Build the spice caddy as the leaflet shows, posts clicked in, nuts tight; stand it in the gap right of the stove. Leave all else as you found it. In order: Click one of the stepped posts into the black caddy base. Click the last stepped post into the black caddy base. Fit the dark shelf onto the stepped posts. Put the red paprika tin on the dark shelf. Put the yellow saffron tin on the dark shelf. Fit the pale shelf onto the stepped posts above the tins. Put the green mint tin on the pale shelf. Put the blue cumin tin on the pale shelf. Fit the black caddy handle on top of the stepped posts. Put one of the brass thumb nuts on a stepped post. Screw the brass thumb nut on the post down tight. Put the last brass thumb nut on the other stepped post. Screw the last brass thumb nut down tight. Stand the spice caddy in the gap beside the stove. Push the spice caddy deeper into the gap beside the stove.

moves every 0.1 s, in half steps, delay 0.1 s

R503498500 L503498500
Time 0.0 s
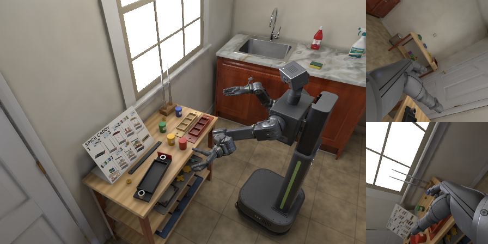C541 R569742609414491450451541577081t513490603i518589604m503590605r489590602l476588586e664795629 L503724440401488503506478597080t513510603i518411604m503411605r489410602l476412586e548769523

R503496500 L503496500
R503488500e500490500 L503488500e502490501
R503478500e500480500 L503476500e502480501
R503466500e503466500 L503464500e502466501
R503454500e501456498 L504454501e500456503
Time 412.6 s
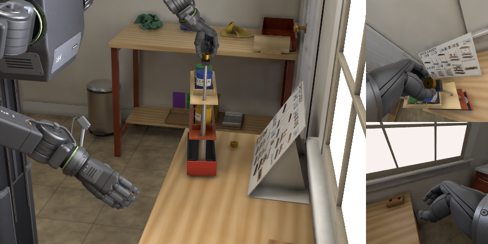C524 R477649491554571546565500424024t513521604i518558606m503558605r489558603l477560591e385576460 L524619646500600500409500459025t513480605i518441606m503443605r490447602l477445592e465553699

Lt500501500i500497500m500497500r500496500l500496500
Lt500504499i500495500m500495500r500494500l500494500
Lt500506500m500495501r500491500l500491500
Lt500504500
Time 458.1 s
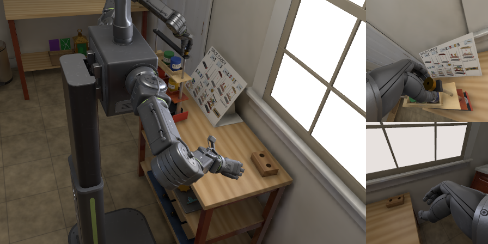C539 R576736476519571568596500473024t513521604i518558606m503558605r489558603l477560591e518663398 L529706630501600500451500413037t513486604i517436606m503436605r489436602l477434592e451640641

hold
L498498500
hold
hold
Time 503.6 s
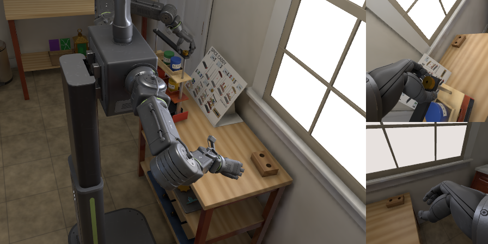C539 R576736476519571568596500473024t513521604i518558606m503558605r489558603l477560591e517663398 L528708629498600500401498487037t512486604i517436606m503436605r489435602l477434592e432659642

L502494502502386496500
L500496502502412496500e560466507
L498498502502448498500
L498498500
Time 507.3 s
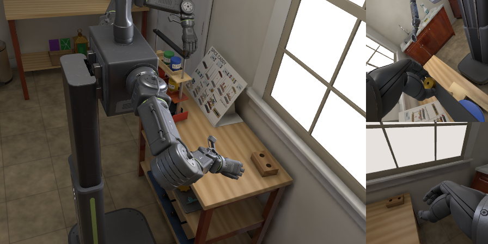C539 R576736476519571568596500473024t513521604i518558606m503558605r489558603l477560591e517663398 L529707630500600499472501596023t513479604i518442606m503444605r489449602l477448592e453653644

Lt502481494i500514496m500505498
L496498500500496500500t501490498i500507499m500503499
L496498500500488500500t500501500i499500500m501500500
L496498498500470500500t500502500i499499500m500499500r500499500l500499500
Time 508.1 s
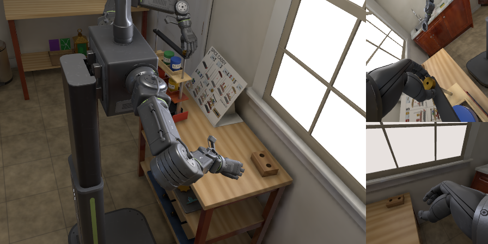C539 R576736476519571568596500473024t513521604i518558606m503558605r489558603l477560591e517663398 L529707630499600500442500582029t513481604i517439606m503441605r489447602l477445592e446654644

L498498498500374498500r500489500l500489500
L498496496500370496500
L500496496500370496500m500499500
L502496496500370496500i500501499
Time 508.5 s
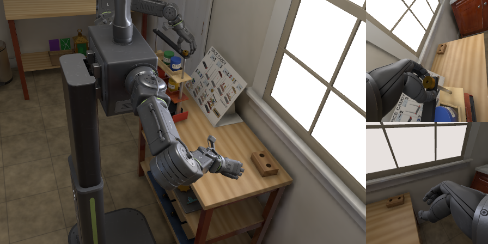C539 R576736476519571568596500473024t513521604i518558606m503558605r489558603l477560591e517663398 L528708630498600500403498523036t513484604i517435606m503435605r489436602l477434592e434658642

L502496498500368496500
L502496500500374496500
L502496502502386496500
L500496502502414496500e560472507
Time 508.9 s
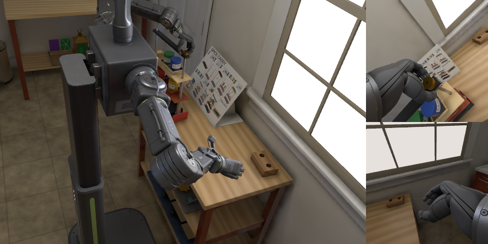C539 R576736476519571568596500473024t513521604i518558606m503558605r489558603l477560591e517663398 L528707629499600499412499453036t513485604i517436605m503435605r489435602l477434592e435658642

L500496500502448498500
L498496500
L496498500502492500500
hold
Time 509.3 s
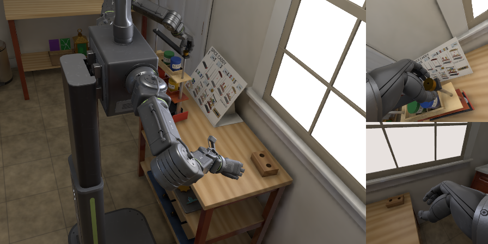C539 R576736476519571568596500473024t513521604i518558606m503558605r489558603l477560591e517663398 L529707630501600500430500429036t513485604i517436605m503435605r489435602l477434592e442654643

hold
Lt500498500i500502500m500503500r500503500l500502500
Lt500496500i500504500m500505500r500505500l500505500
Li500504500m500505500r500505500
Lt500497500i500504500m500505500r500505500l500505500
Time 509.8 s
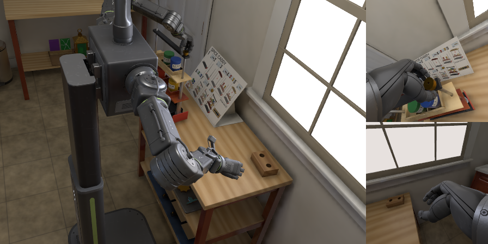C539 R576736476519571568596500473024t513521604i518558606m503558605r489558603l477560591e517663398 L529707630501600500430501428031t513483604i517439605m503439605r489439602l477437592e442654643

Lt500497500i500504500m500505500r500505500l500505500
Li500504500
Lt500501500i501500500m500501500r500503500l500504500
Lt501481495i500509498m500505498r500503500l500504500
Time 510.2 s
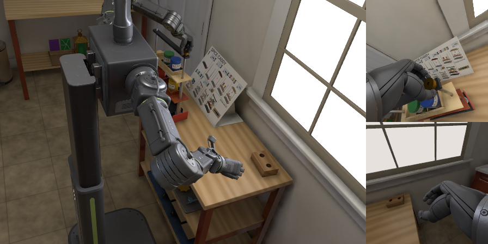C539 R576736476519571568596500473024t513521604i518558606m503558605r489558603l477560591e517663398 L529707630501600500430501428026t513481604i517442605m503444606r489444602l477442592e442654643

Lt504463483i499520493m501510495
Lt507454471i499527488m501514493l500501500
L498498500500502500500t506456473m501514494
L498498502500512500500i499529488m501516494r500503500l500502500
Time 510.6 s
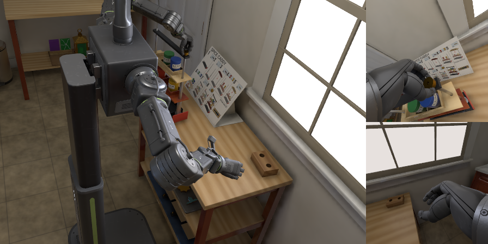C539 R576736475519571568596500473024t513521604i518558606m503558605r489558603l477560591e517663398 L529707629501600500430501428021t513476603i517442605m503444605r489447602l477445592e442654643

L498500502500528500500t505460477i500527489m501515494
L498500502500550500500t504465482i499523492m501514495r500502500
L498500500500570500500t503471488i499519494m500511497
L498500500498590500500t501478492i501515496m500508497
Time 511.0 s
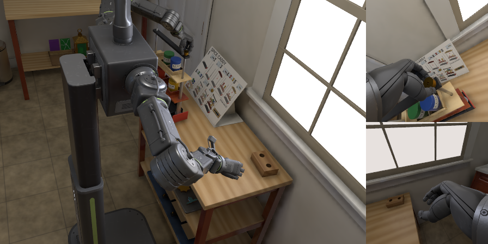C539 R576736476519571568596500473024t513521604i518558606m503558605r489558603l477560591e517663398 L529707630500600500418500442021t514477604i517442605m503444605r489449602l477447592e439655643

L498500500498604500500t499484495i500512497m500506498
L498500500500604498500t499489497i500509498m501505498
L498500500500596496500t498492498i500508498m501504499
L498500500500580496500t499489497i500510497m501505498
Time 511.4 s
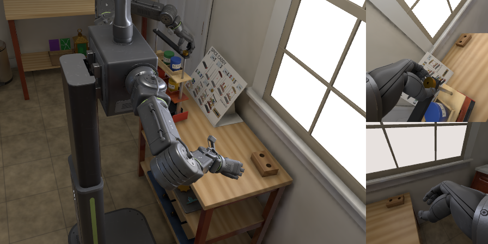C539 R576736476519571568596500473024t513521604i518558606m503558605r489558603l477560591e517663398 L529707630499600500400499495022t514478604i518442605m503444605r489449602l477447592e432659642

L498500500498566498500t500482495i499512497m501507498
L498500500500556500500t501477492i499514496m501508497
L498500498500550500500t502472489i499517495m500510497
L498500498500550500500t502472489i499518494
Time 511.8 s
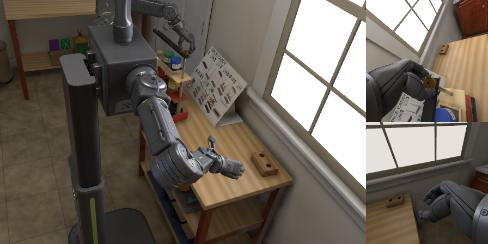C539 R576736476519571568596500473024t513521604i518558606m503558605r489558603l477560591e517663398 L529707630500600500406500533022t513478604i518442605m503444605r489449602l477447592e433659642

L498500498500550500500t502473489e526488504
L498500498500550500500t501475491i499516495m501509497
L498500498500550500500t501478492i499515496m501508497
L498500498500550500500t500480493i499513496
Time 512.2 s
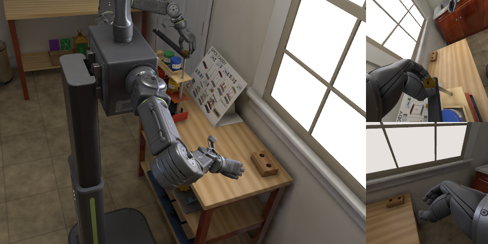C539 R576736476519571568596500473024t513521604i518558606m503558605r489558603l477560591e517663398 L529707630500600500418500558021t513477604i518442605m502445605r489449602l477447592e437657643

L498500500500550500500t500483495i499512497m501507498
L498500498500548500500t499485495i500511497e538484503
Re504500502 L496500498500548500500t499486496i500511497m501506498
L496500498500550500500i500510497
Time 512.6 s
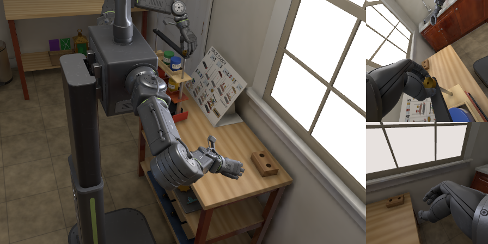C539 R576736476519571568596500473024t513521604i518558606m503558605r489558603l477560591e517663398 L529707630500600499438501578022t514478604i518442605m502445606r489449602l477447592e442656643

L496500500500548500500m501505498
L496500500500534500500t498484496
Lt498480494i499513497m501506498
Lt499476491i499515495m501508497
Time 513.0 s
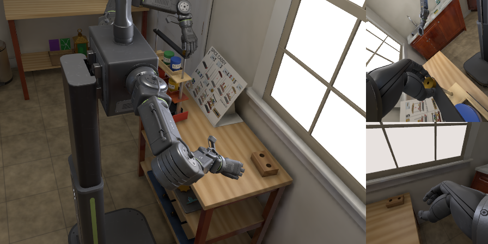C539 R576736476519571568596500473024t513521604i518558606m503558605r489558603l477560591e518663398 L529707630500600499458501591022t514478604i518442605m503445605r489449602l477447592e449653644

L496500498i499516495
Lt498477492
Lt498478492i500515495
L498500498500496500500t499489497i500508498m501504499
L496500498500490500500t500499500i500499500m500500501
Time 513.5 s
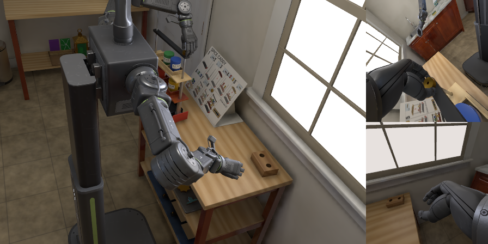C539 R576736476519571568596500473024t513521604i518558606m503558605r489558603l477560591e518663398 L529707630500600499459501591021t514478604i517442605m502445605r489449602l477447592e449653644

L496500500500472500500t500501500m500499500r500499500l500499500
L496500500500450500500t500501500i500498500m500498500r500498500l500498500
L496500500500426500500t500501499i500498500m500498499r500497500l500497500
L496498500500404500500t500502500i500497500m500497500r500496500l500496500
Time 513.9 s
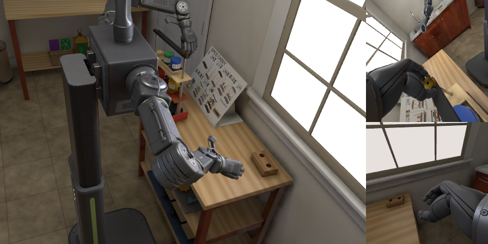C539 R576736476519571568596500473024t513521604i518558606m503558605r489558603l477560591e518663398 L529707630500600499447500585026t514480604i517440605m502443606r489448602l477446592e446654644

L498498500500398498500t500506500i500494500m500492499r500490500l500490500
L498496498500402498500t499505500m501493499r500489500l500489500
L500496496500424498500i500498500l500492500
L500496496498454498500t499501500i500501500m501499500
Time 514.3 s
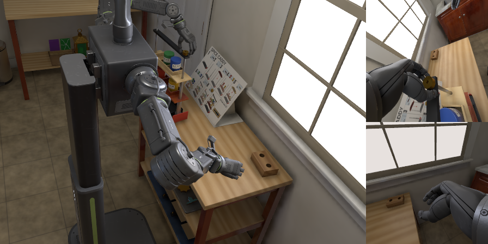C539 R576736476519571568596500473024t513521604i518558606m503558605r489558603l477560591e518663398 L528708630499600500411499545036t514484604i517434605m502436605r489439602l477437592e435658642

Lm500501500
L500498500500492498500
hold
Li501501500
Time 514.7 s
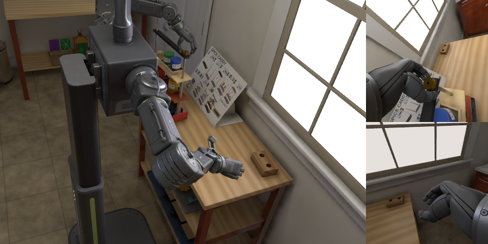C539 R576736476519571568596500473024t513521604i518558606m503558605r489558603l477560591e518663398 L529707630500600500403501526037t513485604i517435605m503435605r489435602l477434592e433659642

hold
Lt499498500i500503500m500502500r500503500l500502500
Lt499496500i500505500m500508500r500505500l500507500
Lt500496500i500505500m500509500r500505500l500509500
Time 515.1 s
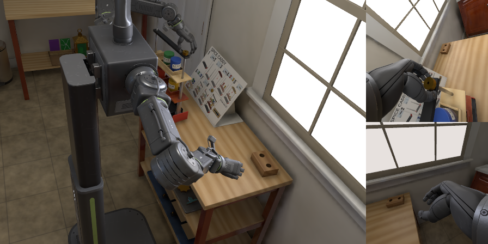C539 R576736476519571568596500473024t513521604i518558606m503558605r489558603l477560591e518663398 L529707630501600500403501526035t513484604i518437605m503436605r489437602l477435592e432659642

Lt500496500i500505500m500504500r500505500l500504500
Lt500497500i500505500m500503500r500505500l500503500
Lt500497500i500501500
Lt500501500i500502499m501500500r500504500l500503500
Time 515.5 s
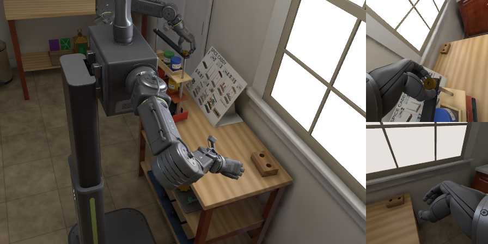C539 R576736476519571568596500473024t513521604i518558606m503558605r489558603l477560591e518663398 L529707630501600500403501526025t513481604i518442606m503443605r489443602l477442592e433659642

Lt502481494i499512496m501504498r500504500l500504500
Lt505463483i499522492m501510496
Lt507454471i499528488m500514494
L498498498500502500500t507456472i499529487
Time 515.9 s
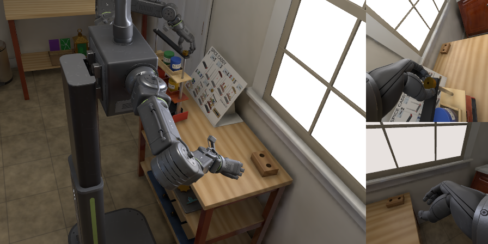C539 R576736476519571568596500473024t513521604i518558606m503558605r489558603l477560591e518663398 L529707630501600500403501526021t513477603i517442605m504444604r489448602l477446592e433659642

L498498498500514500500i499530487m501515494r500502500l500502500
L498498496500528500500t506461478i498528489m501514495
L500500496500538500500t504466483i498525491m501511496
L498500496500544500500t502472488i498521493m501509497
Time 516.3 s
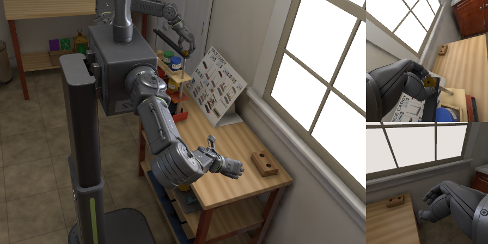C539 R576736476519571568596500473024t513521604i518558606m503558605r489558603l477560591e518663398 L529707630501600500406501534020t514476603i519441606m503445605r489449602l477448592e433658642

L498500496500546500500t500479493i499517495m501506498
L498500496500546500500t498486496i502513497m501504499
L498500496500546502500t496489497i501511497m501503499e532484504
L498500496500546502500t494491498i501510498m501501500
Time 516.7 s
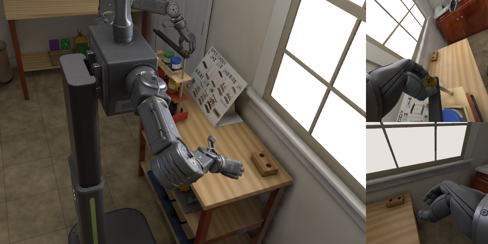C539 R576736476519571568596500473024t513521604i518558606m503558605r489558603l477560591e518663398 L529707630501600499420501559022t517478604i517441606m503446605r489450602l477448592e438657643

L498500498500546500500t494488497i500512498
L496500498500544500500t495482494i500514496m501505498
L496500500500544500500t495480494i499514496
L498500500500544500500t494482494
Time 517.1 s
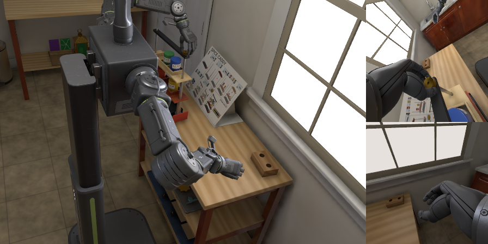C539 R576736476519571568596500473024t513521604i518558606m503558605r489558603l477560591e518663398 L529707630500600499435501576022t516478604i518442606m503445605r489450602l477448592e442655643

L498500500500546500500t494481494
L498500498500544500500m501506498
L498500500500532500500
Lt491482494
